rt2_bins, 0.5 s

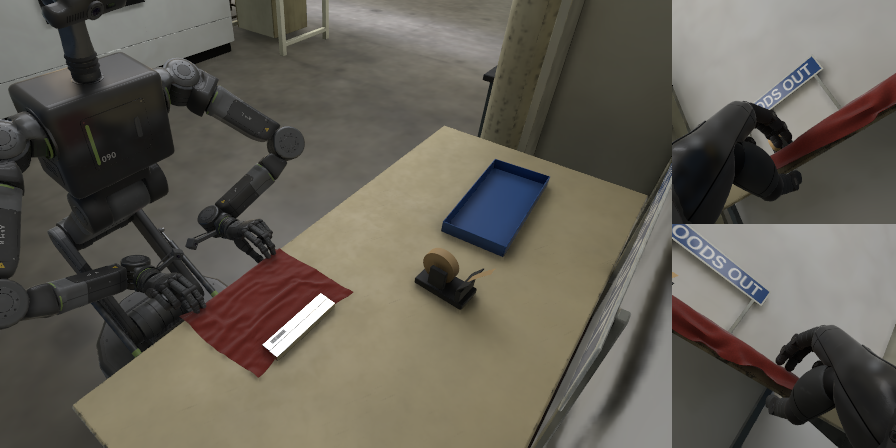R 453 -115 789, 90 0 -43, 43 0 90, 39, tips 15 20 124, 24 74 125, 7 74 125, -10 40 66, -21 39 60. L 454 101 791, 90 0 -44, -44 0 -90, 38, tips 15 -20 124, 24 -74 125, 6 -73 125, -10 -40 66, -21 -39 60. Base. Camera 1103 -429 1592, -48 60 -64, 78 63 0

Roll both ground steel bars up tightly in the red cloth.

0 131 127 132 126 111 128 197 128 133 128 128 121 128 128 122 128 128 128 128 128 128 128 131 127 131 127 110 128 198 128 123 128 128 133 128 129 134 128 128 128 128 128 128 128 128 128 128
